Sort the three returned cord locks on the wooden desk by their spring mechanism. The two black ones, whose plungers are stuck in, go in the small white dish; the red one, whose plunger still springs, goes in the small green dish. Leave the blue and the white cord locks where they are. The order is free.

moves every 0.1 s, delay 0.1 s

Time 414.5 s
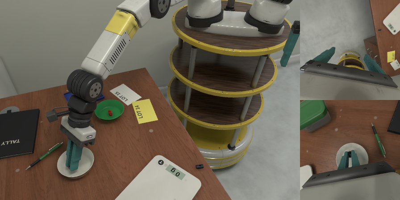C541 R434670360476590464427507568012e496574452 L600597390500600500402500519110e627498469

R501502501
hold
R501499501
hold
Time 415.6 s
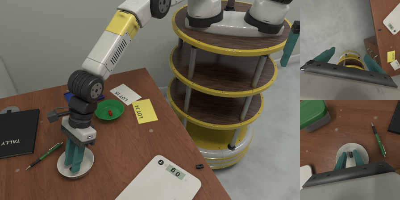C541 R435669360475590465427507568028e496573452 L600597390500600500402500519110e627498469

R535473502502505498500
R548485503503509497500
R554494503503511497500
R555498503503511497500e535483488
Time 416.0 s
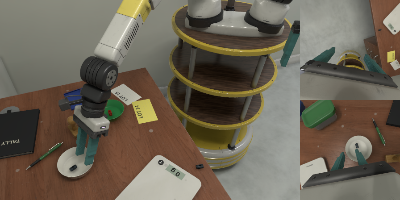C541 R449659360476592468433508574040e505556450 L600596390500600500402500519110e627498469

R554499503503511497500
R554499503504511497500
R555499503504511496500
R555500503504511496500
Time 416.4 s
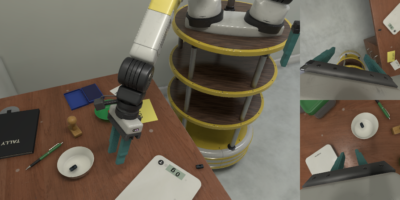C541 R472658361475594477447507584040e522548446 L600597390500600500402500519110e626498469

R554500503503510497500
R555500503503510497500
R554499504503511496500
R555500503504511496500
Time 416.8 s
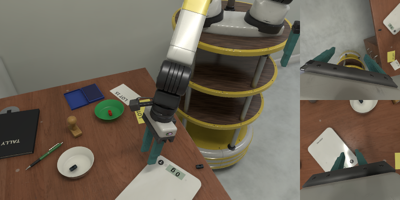C541 R496658362477596485462505592040e537546443 L600597390500600500402500519110e627498469

R554499503504511497500
R554501503503510497500
R550505503503509497500
R542510502502508497500
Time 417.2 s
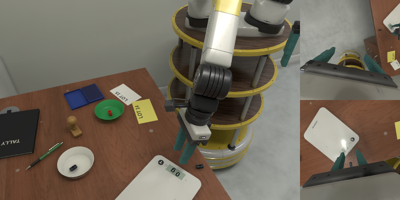C541 R521659363480598494478502597040e551546441 L600597390500600500402500519110e627498469

R528512502501505498500
R515510502
R506506501
hold
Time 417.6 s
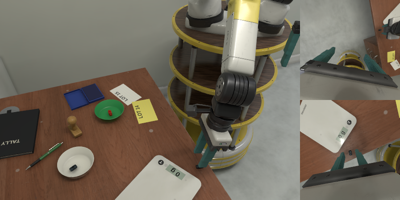C541 R534663363482598497485500599040e558550440 L600597390500600500402500519110e626498469

hold
hold
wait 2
R499499501
R498499501
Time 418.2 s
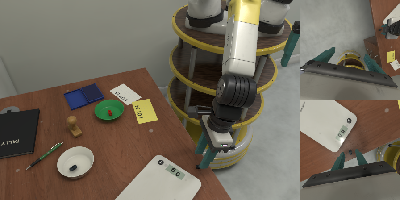C541 R534664363483598497485500599040e558551440 L600597390500600500402500519110e627498469

hold
hold
hold
R500504501
R500510501
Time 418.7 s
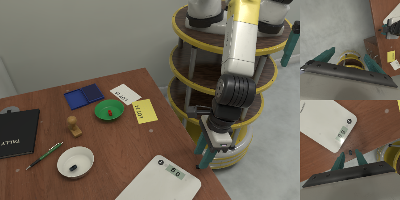C541 R534664363483598497485500599040e558551440 L600597390500600500402500519110e627498469

R500514501
R500516502
R500514502
R499510501500500500460
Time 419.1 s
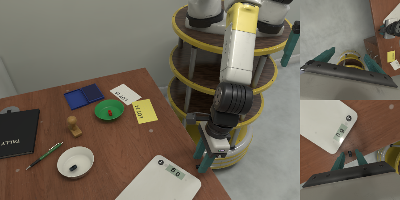C541 R534671363483598497485500599040e558555439 L600597390500600500402500519110e627498469

R500506501
R500503501
hold
hold
